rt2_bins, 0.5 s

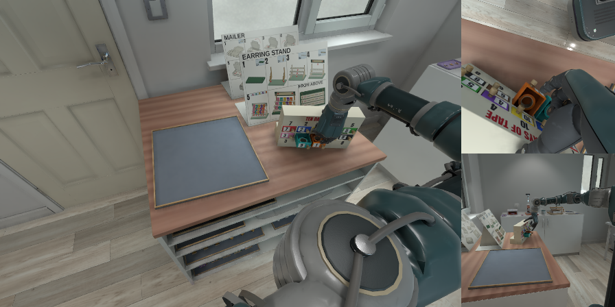R 203 -695 954, 44 -58 -68, -41 55 -73, 63, tips 15 -6 124, 15 100 125, 6 43 74, -10 40 66, -21 39 59. Base. Head -50 48. Camera 101 -67 1421, 43 -51 -74, -77 -64 0

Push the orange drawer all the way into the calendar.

0 127 129 109 115 119 128 96 128 128 128 128 128 128 128 128 128 128 128 128 128 128 128 128 128 128 128 128
